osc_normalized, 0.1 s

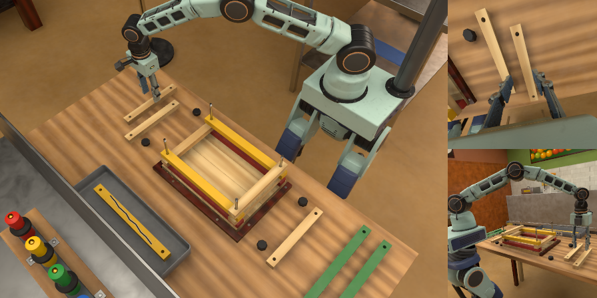R 383 -549 82, -1 1 -100, -1 -100 -1, 52. Base. Camera 940 347 1154, -42 -40 -81, -68 73 -1

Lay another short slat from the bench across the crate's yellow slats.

[-0.005, -0.017, -0.047, 0.000, 0.000, 0.000, 0.25, 0.000, 0.000, 0.000]
